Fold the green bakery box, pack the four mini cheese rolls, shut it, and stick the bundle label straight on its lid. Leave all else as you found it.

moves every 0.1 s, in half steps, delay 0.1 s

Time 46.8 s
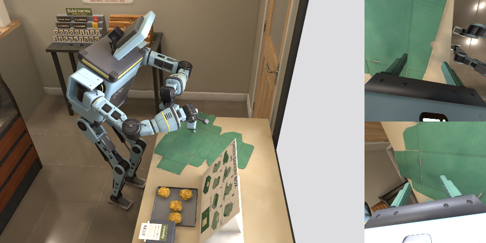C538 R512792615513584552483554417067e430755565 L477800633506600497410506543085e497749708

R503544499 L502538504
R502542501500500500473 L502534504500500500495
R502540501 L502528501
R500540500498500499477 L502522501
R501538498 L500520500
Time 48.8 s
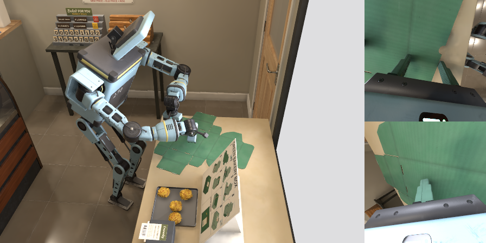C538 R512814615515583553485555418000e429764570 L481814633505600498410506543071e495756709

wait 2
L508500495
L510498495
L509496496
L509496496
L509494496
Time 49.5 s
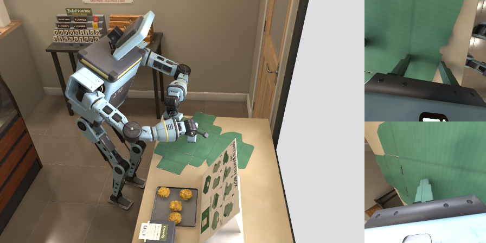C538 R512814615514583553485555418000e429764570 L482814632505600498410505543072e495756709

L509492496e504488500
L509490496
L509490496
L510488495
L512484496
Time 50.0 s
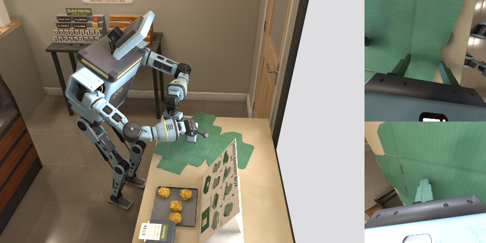C538 R512814615515583553485555418000e429764570 L482812632505600498410505543072e496754709

L513480494
L514480492
L516480493
L516480493
L516488493
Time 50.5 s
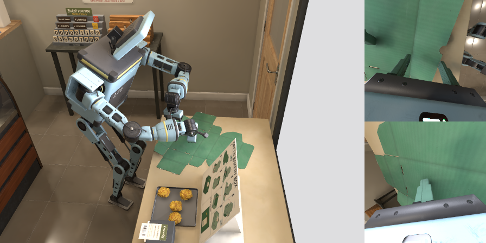C538 R512814615515583553485555418000e429764570 L483807632505600498410505544072e497752708

hold
L504500498
hold
hold
hold
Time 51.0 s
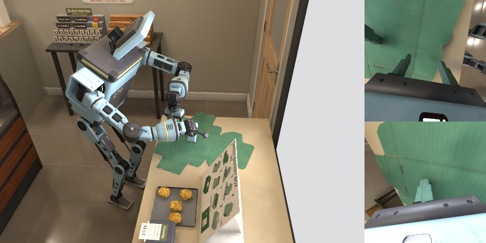C538 R512814615514583553485555418000e429764570 L485805631506600497410506543070e497751708

L504504498
L506504499
hold
hold
hold
L487504506
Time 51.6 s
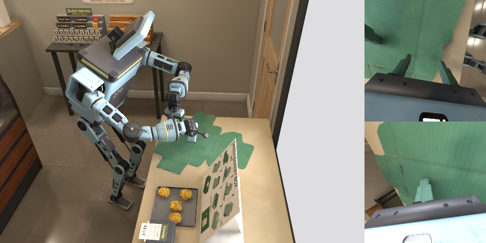C538 R512814615514583553485555418000e429764570 L485806631506600497410506543070e497751708

L470508514
L473514514
L486520508
L496526502
L503530499
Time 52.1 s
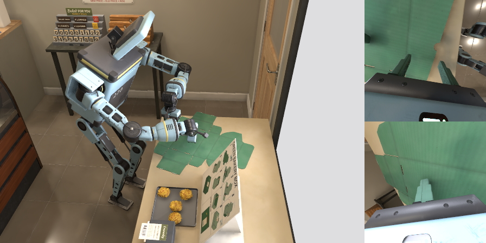C538 R512814615514583553485555418000e429764570 L479809634506600497410506543070e496753710

L504530498
L504528498
L509514496
L517504492
L524504489
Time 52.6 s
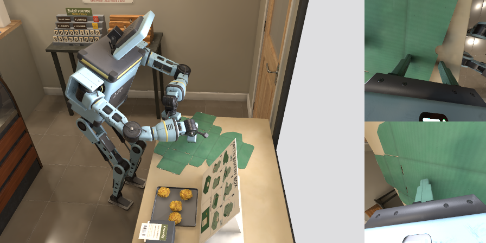C538 R512814615514583553485555418000e429764570 L480814633505600498410506543071e495756710

L524504489
L517504492
L510504495498500499500
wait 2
L513500494
hold
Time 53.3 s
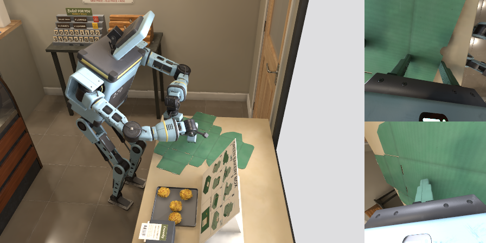C538 R512814615515584553485555418000e429764570 L482814632504600498410505544072e495756709

L514498492
L513496494
L513494494
L513494494
L513492494
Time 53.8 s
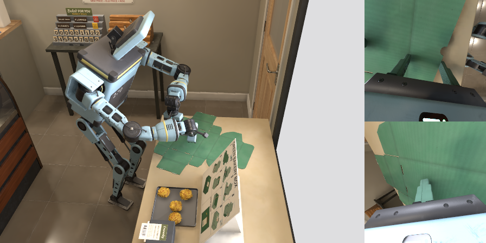C538 R512814615515584553485555418000e429764570 L482813632504600498410504544073e495755709

L514490492e506486499
L514486492
L516484493
L517482492
L517482492
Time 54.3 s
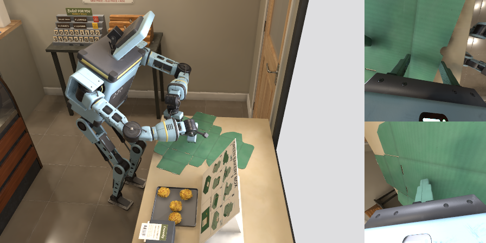C538 R512814615515584553485555418000e429764570 L483810632504600498410504544073e496753708

L517480492
L517480492
L514488492
hold
hold
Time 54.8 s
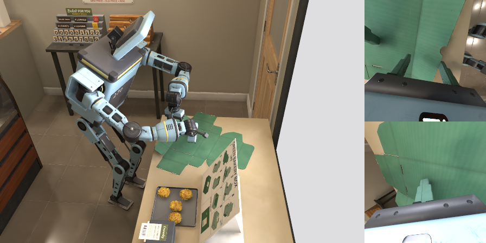C538 R513814614515584553485555418000e429764570 L484806631504600498410505544072e497751708

L490504505495500492500
L473512514493500489486
L474528515493500489500
L489540510494498487500
L509528501495500490500
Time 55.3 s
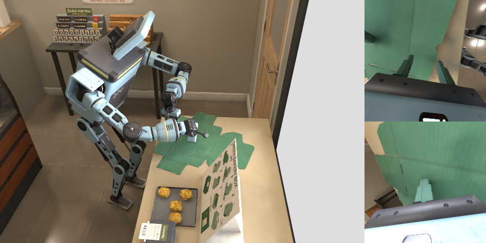C538 R513814614515584553485555418000e429764570 L480809633511599494411513543058e497753710

L520506494495500490493
L520480494491500480500
L520458494484500469489
L531448496479498458500e512470507
L546448498476498452490
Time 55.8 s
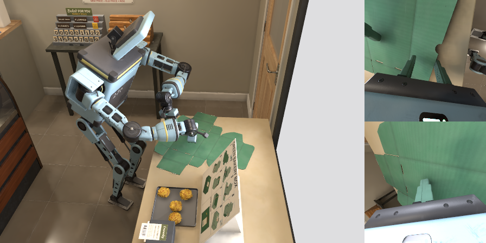C538 R513814614515584553485555418000e429764570 L481808634528595486415531542044e497753712

L564456507481498462500
L578466511489498479500
L590478514497500493500
L596494513503500502500
L590516500500498500500
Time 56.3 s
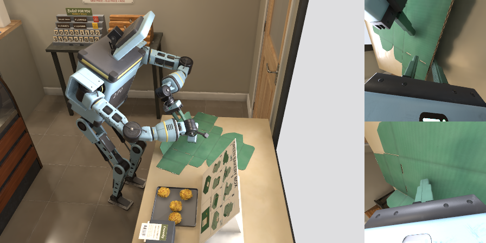C538 R513814614516584553485555418000e429764570 L497797635550583475426556536035e500746720

L578534485497498493500e500504504
L553536484496500488500
L532530490496500488500
L520520494
hold
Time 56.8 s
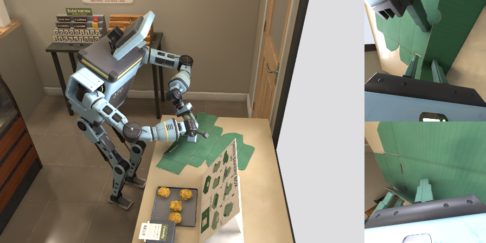C538 R513814614516584553485555418000e429764570 L512802634554580473428561535035e500747723

L517516496
hold
hold
hold
hold
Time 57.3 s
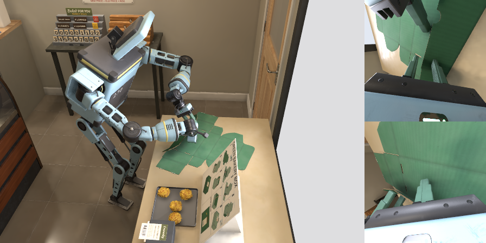C538 R513814614516584553485555418000e429764570 L512803634554580473428561535035e500747723

hold
L514478497
L514444497
L511418497
L503416499500500500505
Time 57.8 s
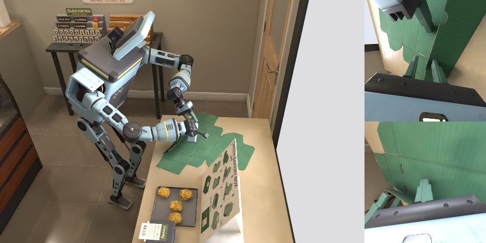C538 R513814614515584553485555418000e429764570 L513797634555579473429561535035e501744723

L494442499505500508500
L479478499510500518513e502474485
L443500500515500528500e500484474
L409508502518500535510e498498466
L386518504520500539500e495512459
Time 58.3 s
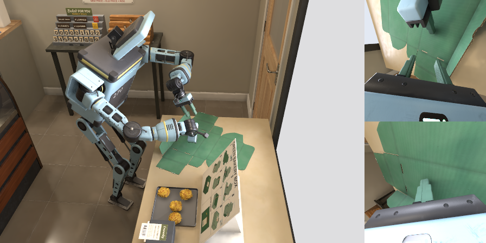C538 R513814614515584553485555418000e429764570 L507785634544587478422549538050e502736720

L384522505519500541511e491518454
L402524502519500541500
L428530502519500538500
L461548502511500524500
L488566500505500510500
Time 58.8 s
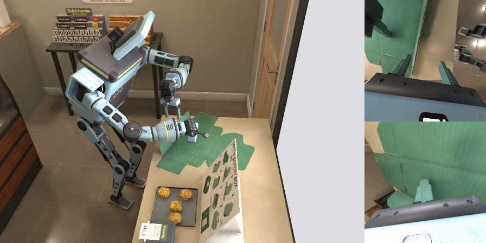C538 R513814614515583553485555418000e429764570 L479791634510599495410511543071e500742710

L500572500
L501570498
L504570498
R506506494502500501500 L506504494502500501500
R506506494 L508458491497500498497
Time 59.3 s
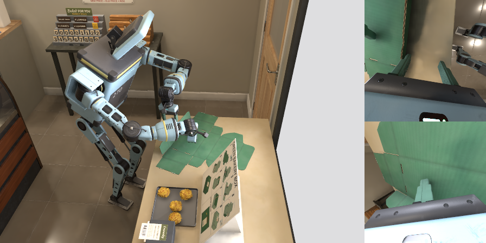C538 R513814614516584552485554417000e429764570 L477805635508600496410509543071e498750710

hold
hold
L502500501
hold
R499516502 L503502507500500500490
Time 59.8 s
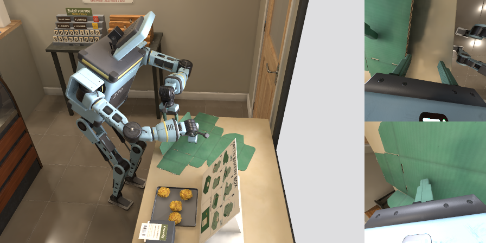C538 R514814613516583553485555418000e429764570 L478799634509599495410511543068e499747710

R497528501 L509504520499502502500
R496534500 L518506535497504501480
R496534500 L529508551496504500500
L542512564496502500474
L554514576494502499500
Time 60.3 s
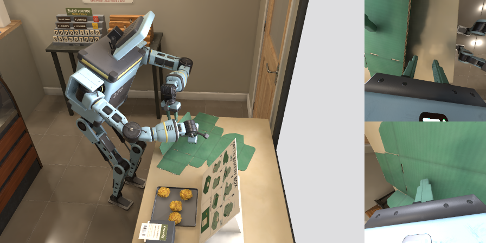C538 R514814613517583554486556418000e429764570 L481800641509599492411512545038e500747719

L564516575492500497484e497492607
L569522567493500496500e491490593
L567526547495500497511
L554524522500500500500
L541516502503500502532
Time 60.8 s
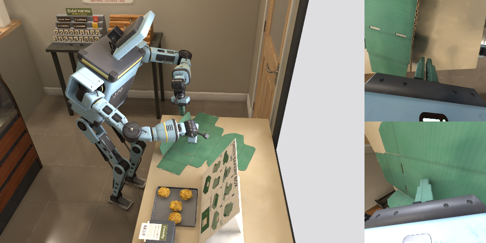C538 R514814613517583554486556418000e429764570 L497805660512598486412517544005e498746744

L529510492505500503500
L518506486507500504527
L513502480507500504500
L508500465507500504523
L502500444508500505500
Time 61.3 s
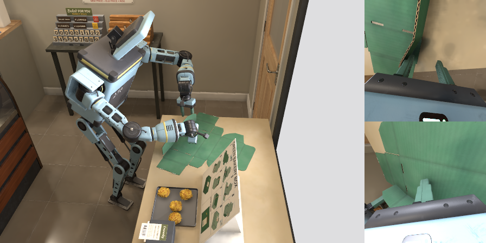C538 R514814613517583554486556418000e429764570 L504807658509599491411512545057e499747740

L494500427508500505491
L483500418509502508500
L480500419507502507471
L481500432505500508500e493496425
L487502454503500507473
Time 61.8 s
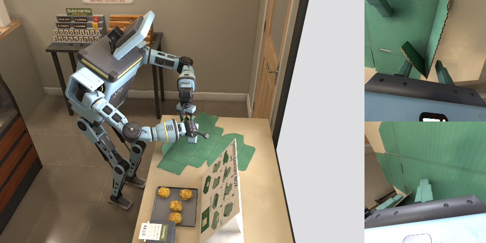C538 R514814613517583554486556418000e429764570 L501806640503600499411503546048e499748718

L492504476
L494504491501500503490
L496504500499500502490
L496502500500500500491
hold
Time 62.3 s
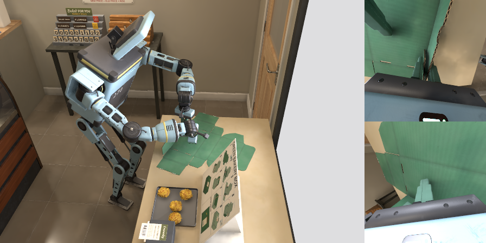C538 R514814613517583554486556418000e429764570 L498806634500600500411500546012e499747711

L497502501501502503510
L497498501
L500484500502500501521
L504460500
L506440501499496502508
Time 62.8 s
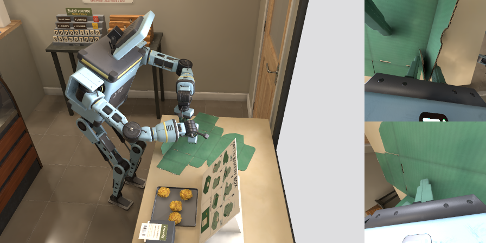C538 R514814613517583554486556418000e429764570 L497805634500600500411500546035e499747711

L513428506497490501500
L532436506498474499505
L567462499495448497500
L596488494490432496505e504488509
L617498491490428496500e501490498
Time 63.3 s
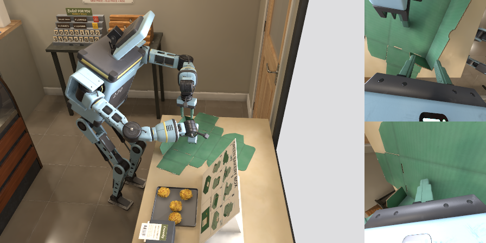C538 R514814613517583554486556418000e429764570 L504789635502600497403502525049e501740713

L618502489490426496507e499494490
L601508490488426497500e499502487
L584516491487428499509e496508488
L574528492488428500500e493512484
L570542490488428500508
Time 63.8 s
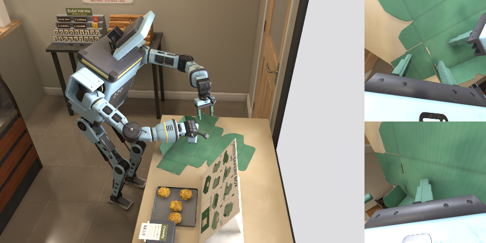C538 R514814613517583554486556418000e429764570 L532789633509599490410504457070e500739711

L570552487487432501500
L568562486488444500507
L559576485491458499500
L550582484492470497500
L531568489495484497500
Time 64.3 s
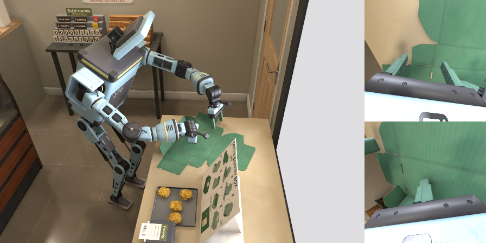C538 R514814613517583554486556418000e429764570 L550804631515598486448496415085e496745700

L510550495
L504532498
L503522499500500500500
hold
hold
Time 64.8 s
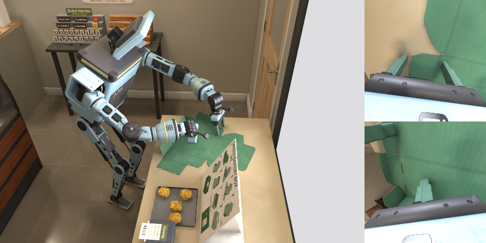C538 R514814613517583554486556418000e429764570 L553813630518597486455496411084e493748694

L500514496
L499508490
L495506485
L491506480
L489506476
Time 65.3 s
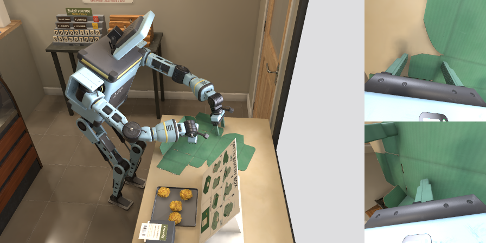C538 R514814613517583554486556418000e429764570 L553813629518597487455497411085e493748693

L487506475
hold
L489506479
hold
hold
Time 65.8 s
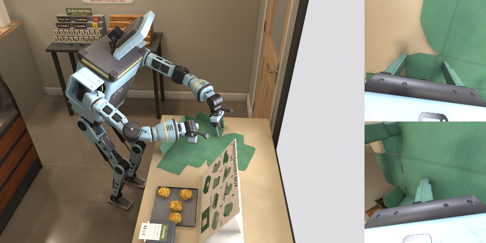C538 R514814613517583554486556418000e429764570 L552813628519597488455497410088e492748691

L492504486
L494502491
L495498492
L495496490
L495492490495502504500
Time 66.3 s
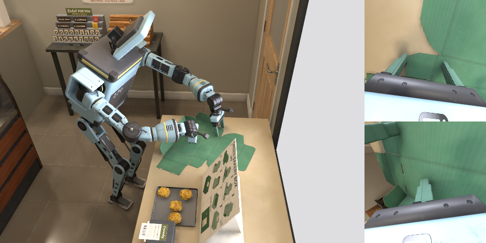C538 R514814613517583554486556418000e428764570 L552813628519597487455496411086e492748692

L494486487494502506500
L492476486491502506500
L492468483486500508500e514488523
L489464476482500510500
L486462473478502512500
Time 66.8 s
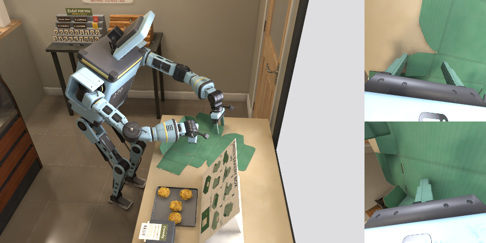C538 R514814613517583554486556418000e429764570 L552807627516597481455490411086e494746696

L486466470478502512500
L489474476479502511484
L509490513481502512500
L530508547481502512479
L536532556483502508500
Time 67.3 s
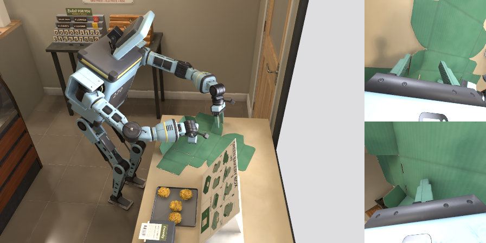C538 R514814613517583554486556418000e429764570 L551798626507594466457472414071e497746702

L526550542487502506490
L512556519492500505500
L503544499496500502495
L495524482493500503500
L490508475490500505487
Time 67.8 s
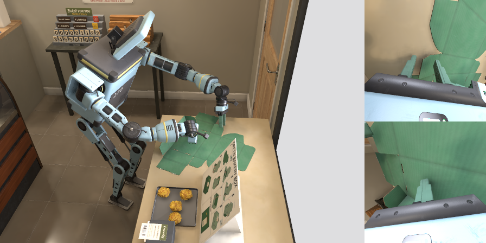C538 R514814613517583554486556418000e428764570 L556809634502590456458461418045e496752708

L487488468491500506500
L485472464495500504500
L475466449
L470470439503500499500e498480473
L468482430
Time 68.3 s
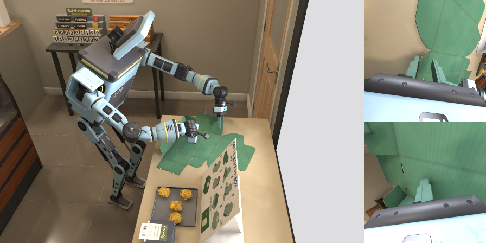C538 R514814613517583554486556418000e429764570 L552804626500587451459455421032e496752705

L465498428
L468520435
L475532446
L484534462
L492526476
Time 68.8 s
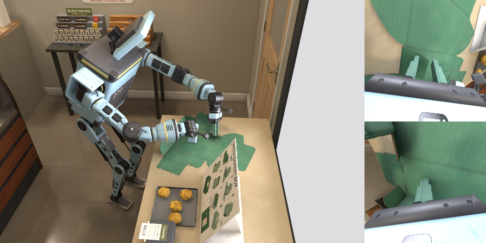C538 R514814613517583554486556418000e429764570 L543805609500588452459456420032e492750692

L497516489
hold
hold
hold
hold
L504504500
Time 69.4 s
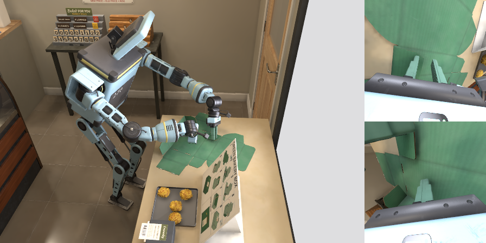C538 R514814613517583554486556418000e429764570 L541808605500588452459456420032e489751688

hold
L504504500
L504504500
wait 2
L502484501500500500490
R496528500495500504500 L501462503500500500478
R495496497492506505500 L492446509501502503500
R490462482487512506515 L480444521500502504490e530490554
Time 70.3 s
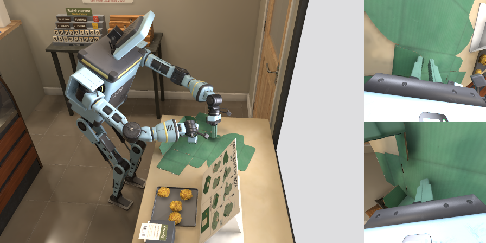C538 R514814613517583553486556418000e429764570 L541804606500588452459456420010e491750691

R478442430479526508500 L460450537499502506500
R466448377470536510528 L441464545499506509500
R470472368469532509500e464460437 L426486520499512506500
R485490384470524507522e480464461 L418502484495518504500
R502502402472514504500e496472483 L409514453494522501500
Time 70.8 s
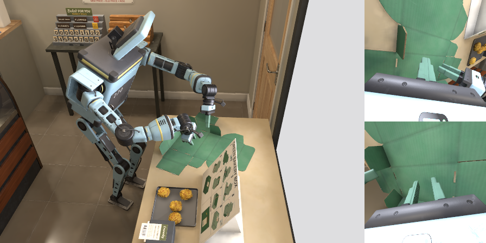C538 R508804591521593529462536414031e421756556 L529793613494587451457453422000e497751709

R512508413473506502525 L409520438494522501500
R519512420473502502500 L431528447496520500500
R525520426473502502520 L463540469497516501500
R533536433477502500500 L485558486497508501500
R533554440482502498500 L496574495
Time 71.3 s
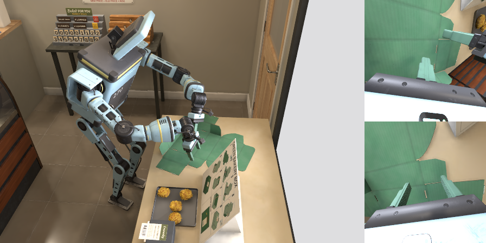C538 R512806567521598503455512411084e424750555 L510799601484585450444450434000e493757701

R521554463489500498500 L499570502
R507542488 L499552502
R502526501 L499534502e496508500
R502528501 L499526502
L501526503
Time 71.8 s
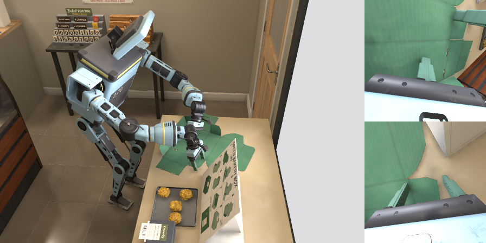C538 R517814559522597493455503411085e428752561 L509813601484584448443449435000e489762700

hold
hold
R502516504 L500530504
R503508507 L500536504
R504506512
